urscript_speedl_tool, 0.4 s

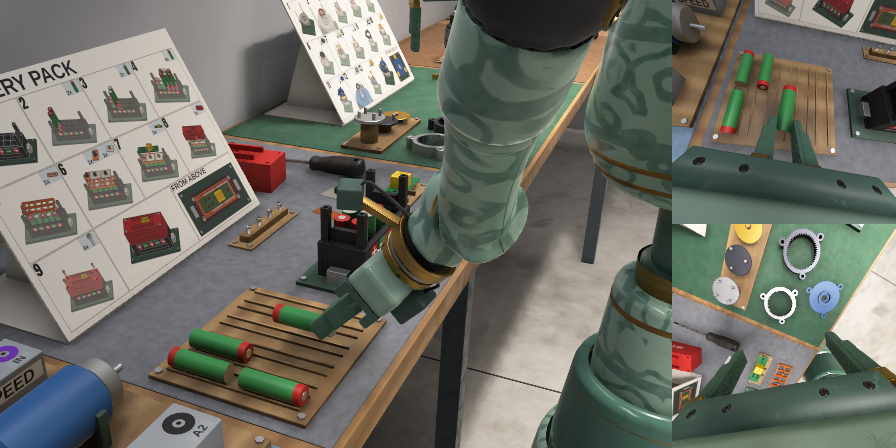R 194 263 1294, 0 100 0, 98 0 20, 110. L -7 418 658, -60 73 31, 49 3 87, 20. Base. Camera 467, 0 42 91, 100 0 0

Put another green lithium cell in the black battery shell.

speedl(in_tool([0.000, 0.000, 0.000, 0.00, 0.00, 0.00]), a=5) # right
rq_move(0) # right
speedl(in_tool([0.169, 0.038, -0.026, -0.36, -0.48, 0.68]), a=5) # left
rq_move(227) # left
set_base([0.000, 0.000, 0.000])
